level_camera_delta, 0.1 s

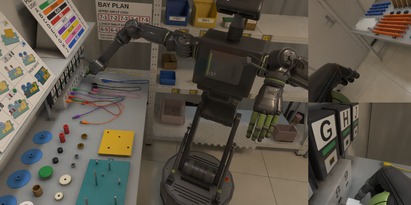R -398 842 1393, -56 82 9, 9 -5 99, 2, tips 17 35 125, 16 59 125, 6 45 62, -10 43 55, -22 42 51. L 354 516 598, 0 100 0, 44 0 90, 96, tips 15 12 123, 21 -106 124, 4 -106 125, -13 -107 122, -28 -104 102. Base. Camera 889, 3 60 80, 100 -6 0

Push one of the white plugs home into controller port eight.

R496500501499500500498t500513496i502487495m500500501r500500500l501499500 L500500500 B500500500
